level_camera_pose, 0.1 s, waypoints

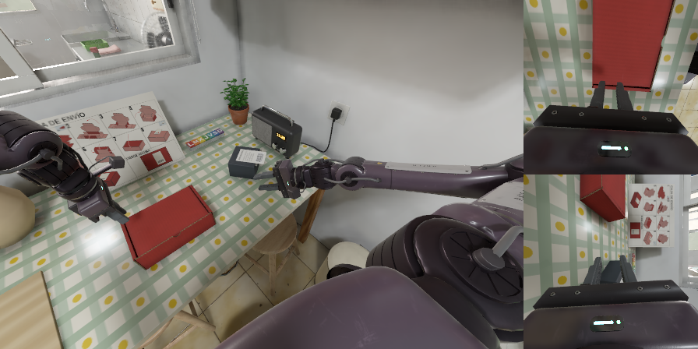R -5 475 425, -86 44 26, -36 -88 30, 33. L -383 456 285, 11 99 8, 64 0 -77, 20. Base. Camera 592, 0 72 70, 100 0 0
R499619356414544526464412530033 L404614321511599508564500423020 B500500500

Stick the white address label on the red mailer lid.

R509620378408527529476404514033 L404614321511599508563500423020
